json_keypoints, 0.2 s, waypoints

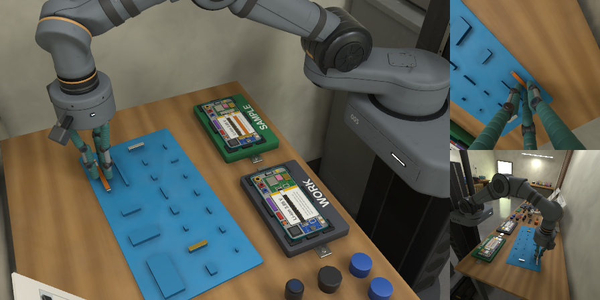R 654 -150 24, 0 1 -100, 100 8 0, 15. Base. Camera 698 519 648, -31 -67 -67, -91 42 0
{"arm": {"points": [654.1, -151.4, 144.4, 636.5, -151.7, 24.4, 671.7, -148.9, 24.4]}, "base": [0.0, 0.0, 0.000]}

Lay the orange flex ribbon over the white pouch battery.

{"arm": {"points": [654.1, -151.4, 148.4, 637.7, -151.6, 28.4, 670.5, -149.0, 28.4]}, "base": [0.0, 0.5, 0.000]}
